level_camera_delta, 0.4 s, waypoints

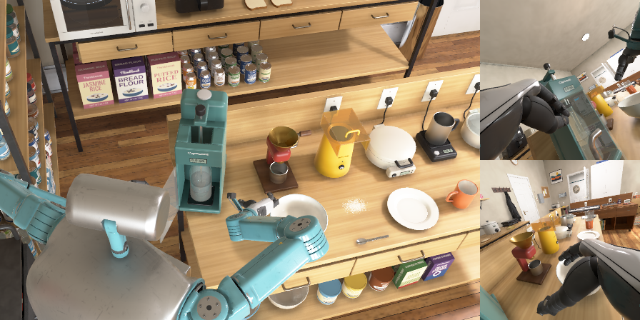R 119 1399 1044, -20 61 76, 97 0 25, 87, tips 15 -4 124, 21 98 126, 4 98 126. L -233 1412 1060, 73 58 36, -38 79 -48, 0, tips 14 -41 123, 21 -51 125, 5 -50 125. Camera 1650, 4 75 66, 100 -5 0

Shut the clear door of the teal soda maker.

R500500500501500501499t500500500i500500500m500500500 L504500500499499499501t501497500i499502499m500501500
